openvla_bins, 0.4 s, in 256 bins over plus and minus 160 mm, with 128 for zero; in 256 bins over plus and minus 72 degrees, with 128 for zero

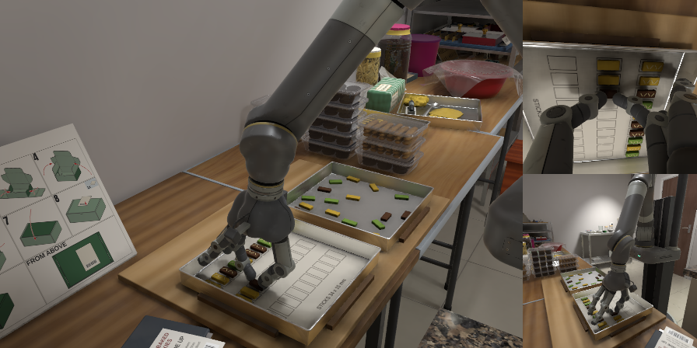R -7 184 922, -8 87 48, -81 -34 48, 8, tips 0 -17 175, 30 103 173, 0 14 177, -30 94 176. Camera 608, -1 -90 -43

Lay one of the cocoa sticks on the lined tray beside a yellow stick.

128 127 127 128 128 128 29 128 120 130 128 136 122 128 137 130 128 145 119
